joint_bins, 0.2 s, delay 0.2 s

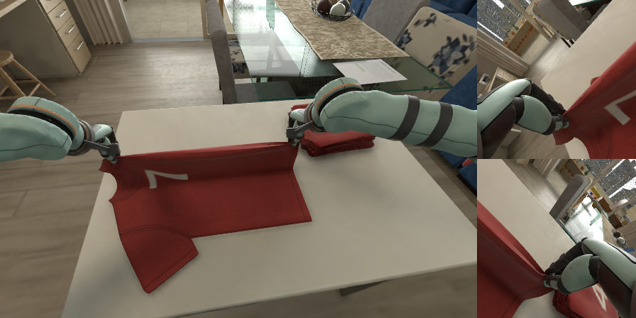R joints 75 71 -60 116 78 -84 91, 557 -215 112, 1 -1 -100, 100 2 1, 0, tips 13 28 105, 18 41 105, 3 41 106. L joints 92 75 -83 119 75 -75 99, 549 218 112, 1 1 -100, -100 -2 -1, 0, tips 12 -29 105, 18 -41 105, 3 -42 106. Torso joints 174. Base. Head -8 38. Camera 191 -12 504, 63 -11 -77, -14 -99 3

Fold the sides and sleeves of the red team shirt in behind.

131 137 130 143 136 122 137 0 128 128 128 128 128 128 128 128 128 138 136 122 142 134 124 135 0 128 128 128 128 128 128 128 128 128 130 128 128 128 128 128
